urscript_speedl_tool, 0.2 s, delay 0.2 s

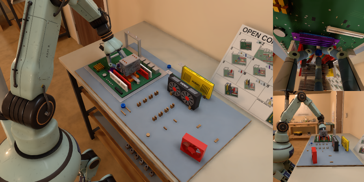R -90 671 830, 40 87 -29, 87 -26 41, 23, tips 0 -20 147, 18 10 147, -16 10 146. Base. Camera 726, -3 71 70, 100 4 0

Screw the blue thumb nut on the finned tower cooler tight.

speedl(in_tool([0.000, 0.000, 0.000, 0.00, 0.00, 0.00]), a=5)
rq_move(232)
set_thumb([0.000, 0.030, 0.000])
set_index([-0.025, -0.007, 0.000])
set_middle([0.022, -0.010, -0.002])
set_base([0.000, 0.000, 0.00])
